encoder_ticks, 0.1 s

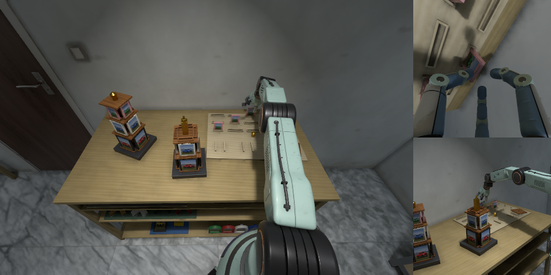R joints 44 75 30 11 42 -14, 607 -568 104, 42 -29 -86, 70 -50 51, 33, tips 0 -25 147, 21 12 147, -21 12 147. Torso joints 312. Base. Head -34 47. Camera 35 166 764, 56 -38 -73, -56 -83 0
2547,2905,2387,2177,2521,1889,33,0,-25,147,21,12,147,-21,12,147,312,0,0,2048,1661,2586

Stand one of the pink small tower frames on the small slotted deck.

2546,2910,2380,2175,2519,1894,34,0,-25,147,21,13,147,-22,12,147,312,0,0,2048,1662,2586
